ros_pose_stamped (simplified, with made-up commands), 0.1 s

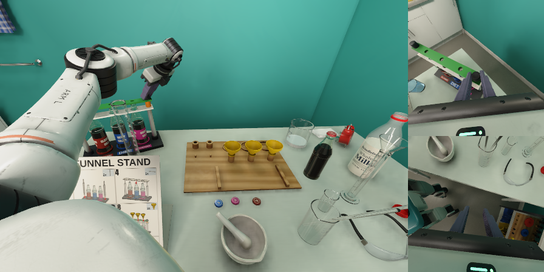R 373 -195 196, 12 17 -98, 81 -59 0, 42. L 475 746 257, -15 66 -74, 97 24 1, 25. Base. Head 44 35. Camera 129 53 535, 59 57 -57, 69 -72 0
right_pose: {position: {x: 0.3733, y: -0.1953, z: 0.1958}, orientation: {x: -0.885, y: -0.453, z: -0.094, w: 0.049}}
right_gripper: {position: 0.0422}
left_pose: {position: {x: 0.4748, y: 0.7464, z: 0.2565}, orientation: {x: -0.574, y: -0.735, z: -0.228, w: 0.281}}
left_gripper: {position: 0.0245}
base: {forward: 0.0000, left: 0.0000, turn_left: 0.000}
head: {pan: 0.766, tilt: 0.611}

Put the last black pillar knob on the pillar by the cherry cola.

right_pose: {position: {x: 0.3766, y: -0.1901, z: 0.1964}, orientation: {x: -0.886, y: -0.453, z: -0.091, w: 0.047}}
left_pose: {position: {x: 0.4735, y: 0.7525, z: 0.2299}, orientation: {x: -0.580, y: -0.740, z: -0.208, w: 0.270}}
left_gripper: {position: 0.0131}
head: {pan: 0.765, tilt: 0.612}
